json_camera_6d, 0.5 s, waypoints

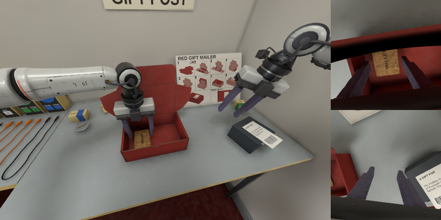R 255 3 443, -24 63 74, 93 36 -1, 57. L -104 102 474, 0 76 64, 98 -13 16, 77. Base. Head -9 40. Camera 432, 0 -76 -64
{"right": {"position": [0.255, 0.003, 0.443], "rotation": [0.272, -0.687, 0.674, 0.932, 0.363, -0.006], "gripper": 0.057}, "left": {"position": [-0.104, 0.102, 0.474], "rotation": [-0.210, -0.631, 0.747, 0.978, -0.135, 0.161], "gripper": 0.077}, "base": [0.000, 0.000, 0.000], "head": [-0.149, 0.701]}

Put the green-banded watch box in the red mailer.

{"right": {"position": [0.315, -0.027, 0.493], "rotation": [0.911, -0.203, 0.358, 0.380, 0.748, -0.544], "gripper": 0.068}, "left": {"position": [-0.120, 0.047, 0.417], "rotation": [-0.218, -0.641, 0.736, 0.976, -0.156, 0.153], "gripper": 0.071}, "base": [0.000, 0.000, 0.000], "head": [-0.149, 0.701]}
